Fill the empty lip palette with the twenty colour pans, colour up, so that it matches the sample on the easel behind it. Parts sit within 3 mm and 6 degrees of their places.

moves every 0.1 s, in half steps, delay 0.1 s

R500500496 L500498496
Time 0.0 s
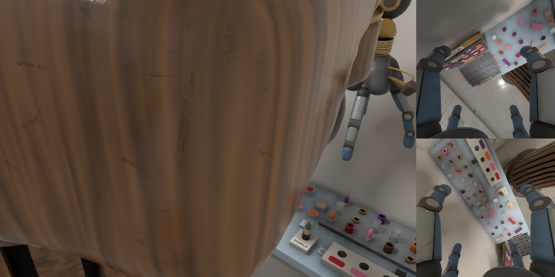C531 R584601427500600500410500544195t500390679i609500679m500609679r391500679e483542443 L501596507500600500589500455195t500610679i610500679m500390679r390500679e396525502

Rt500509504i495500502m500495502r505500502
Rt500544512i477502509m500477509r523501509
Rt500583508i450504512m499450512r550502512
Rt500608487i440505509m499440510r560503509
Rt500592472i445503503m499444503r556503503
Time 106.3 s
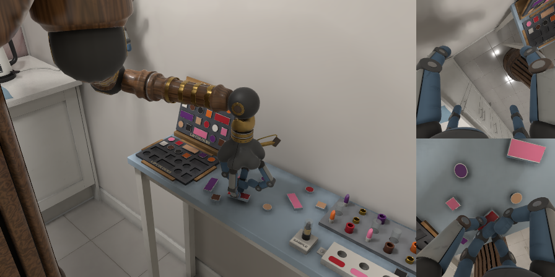C531 R523669457500600500459500409007t500490679i534500632m500517678r517500649e426595493 L403596578500600500589500455195t500610679i610500679m500390679r390500679e301526553

R471482539502508500500
R464486550500510500500t500507496
R457490560500512500500e440464495
R452496569500514500500e435464491
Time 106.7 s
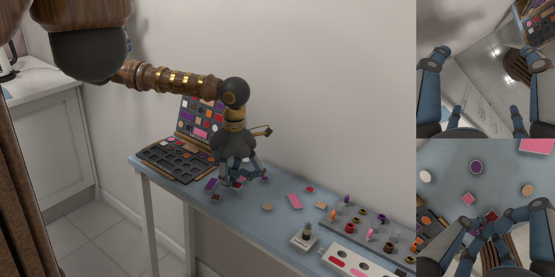C531 R517665466500600500454500411007t500490679i534500632m500517678r517500649e417588494 L402596578500600500589500455195t500610679i610500679m500390679r390500679e301526553

R447498575500514500500e435460489
R445500576500514502500e439456489
R447500575502516500500e447462486
R454500565502514500500
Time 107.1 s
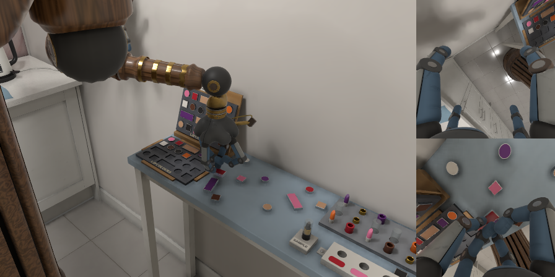C531 R505665482500600499444500417007t500490679i534500632m500517678r517500649e402579492 L402596578500600500589500455195t500610679i610500679m500390679r390500679e301526553

R459502556502512500500
R469506545500508500500
R476508534500506500500
R483508522502504500500
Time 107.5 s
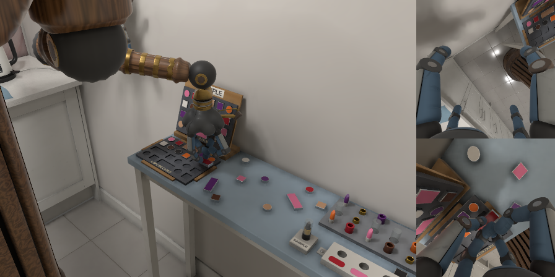C531 R495665496501600499437500423007t500490679i534500632m500517678r517500649e394573489 L402596578500600500589500455195t500610679i610500679m500390679r390500679e301526553

R491506511502504500500
R496506504
R498506500
hold
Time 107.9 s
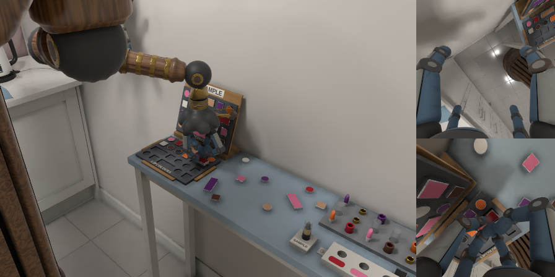C531 R493667499501600500434500425007t500490679i534500632m500517678r517500649e392572488 L403596578500600500589500455195t500610679i610500679m500390679r390500679e301525553

hold
hold
R500502498
R500506498
R500508496
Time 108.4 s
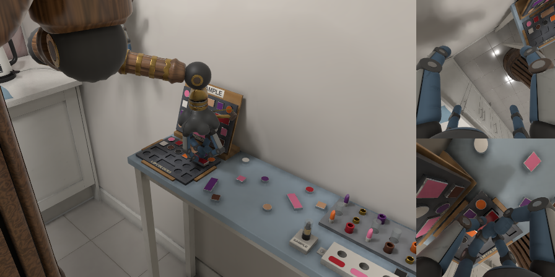C531 R492668500501600500434500424007t500490679i534500632m500517678r517500649e392573488 L402596578500600500589500455195t500610679i610500679m500390679r390500679e301526553

R500510496
R500510496
R500508498
hold
